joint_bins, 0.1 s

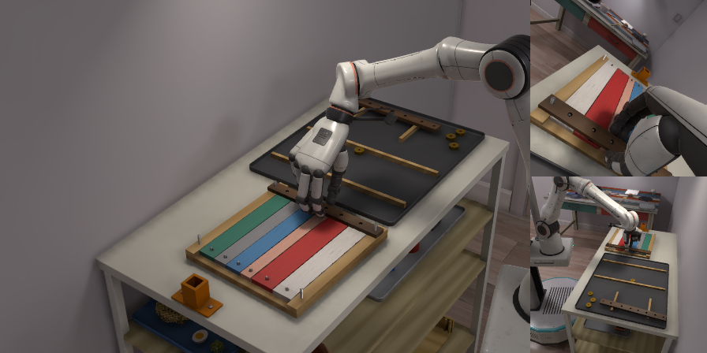R joints 24 22 95 16 85 -136, 591 -85 49, 1 2 -100, 33 94 2, 31, tips 22 42 176, 34 93 177, 9 94 177, -15 61 80, -31 60 73. Torso joints 379. Base. Camera 121 1349 1132, 33 -77 -55, -93 -37 -4

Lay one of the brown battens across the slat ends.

128 128 128 128 128 128 62 128 128 128 128 128 128 128 128 128 128 128 128 128 128 128 128 128 128 128
